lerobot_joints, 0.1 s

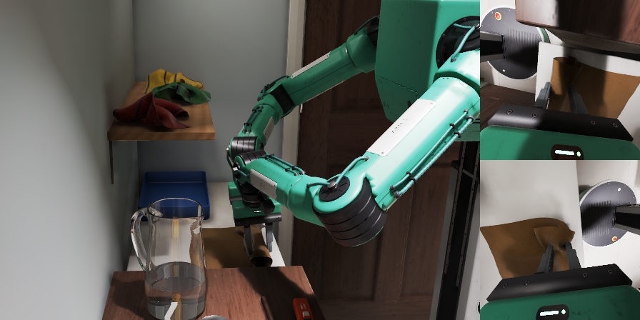R joints 52 32 -85 102 61 -84 -20, 460 -105 39, -12 0 -99, -99 0 12, 25. L joints 50 21 -83 96 58 -88 -16, 461 27 37, -11 0 -99, 99 1 -11, 37. Torso joints 726. Base. Camera 639 1175 618, -10 -95 -30, -99 10 2
{"right_j1.pos": 52.0, "right_j2.pos": 31.9, "right_j3.pos": -85.0, "right_j4.pos": 101.8, "right_j5.pos": 61.4, "right_j6.pos": -83.9, "right_j7.pos": -19.7, "right_grip.pos": 22, "left_j1.pos": 49.9, "left_j2.pos": 21.4, "left_j3.pos": -82.6, "left_j4.pos": 96.3, "left_j5.pos": 58.1, "left_j6.pos": -87.6, "left_j7.pos": -16.2, "left_grip.pos": 33, "t1.pos": 726.2, "forward.pos": 0.0, "left.pos": 0.0, "turn_left.pos": 0.0}

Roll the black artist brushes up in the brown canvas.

{"right_j1.pos": 51.1, "right_j2.pos": 33.3, "right_j3.pos": -86.9, "right_j4.pos": 106.9, "right_j5.pos": 51.4, "right_j6.pos": -82.0, "right_j7.pos": -14.4, "right_grip.pos": 19, "left_j1.pos": 49.9, "left_j2.pos": 22.7, "left_j3.pos": -85.8, "left_j4.pos": 101.3, "left_j5.pos": 49.7, "left_j6.pos": -85.5, "left_j7.pos": -11.5, "left_grip.pos": 30, "t1.pos": 727.5, "forward.pos": 0.0, "left.pos": -0.1, "turn_left.pos": 0.0}
